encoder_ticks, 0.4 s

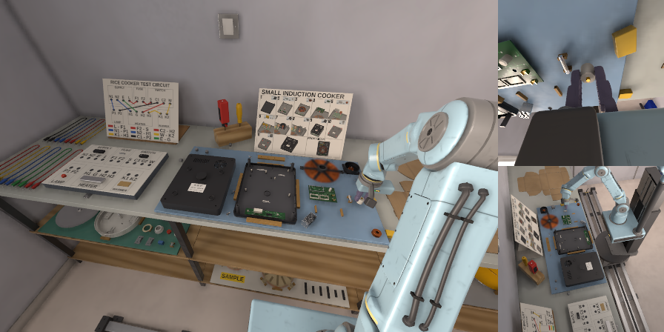R joints 17 29 3 108 -15 49 -26, 523 -127 45, 1 0 -100, 0 -100 0, 18. Torso joints 403. Base. Camera 24 197 597, 73 12 -67, 16 -99 0
2243,2379,2077,3282,1880,2604,1748,18,403,0,0,2048

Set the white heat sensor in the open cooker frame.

2140,2328,2085,3300,1866,2644,1848,11,403,0,0,2048
